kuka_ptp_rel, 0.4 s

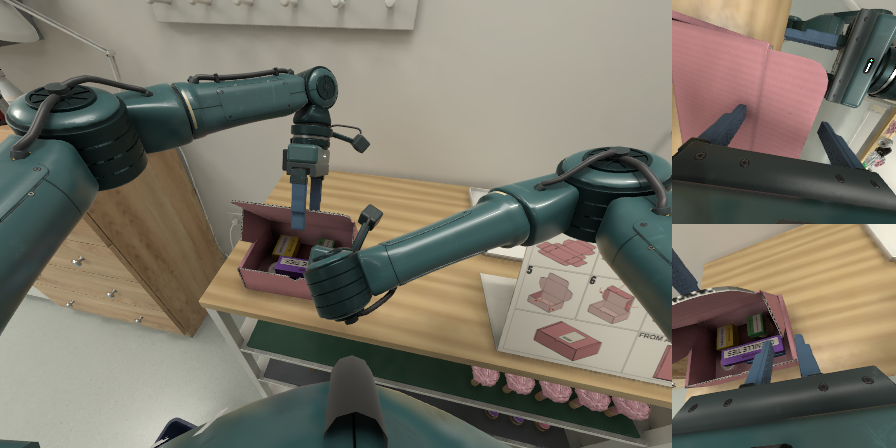R joints 88 11 -106 119 -141 99 123, 430 -8 1015, 72 -9 -68, -19 -98 -6, 30. L joints 97 11 -100 59 121 -109 -47, 470 74 1086, -50 5 -87, -86 11 50, 100. Torso joints 469. Base. Head 3 43. Camera 112 5 1402, 73 4 -68, 5 -100 0

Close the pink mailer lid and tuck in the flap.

R: PTP_REL {A1 -5.05, A2 18.84, A3 7.61, A4 0.15, A5 5.44, A6 -18.84, A7 5.75}
L: PTP_REL {A1 -1.23, A2 3.85, A3 -0.72, A4 8.30, A5 -1.73, A6 4.74, A7 2.02}
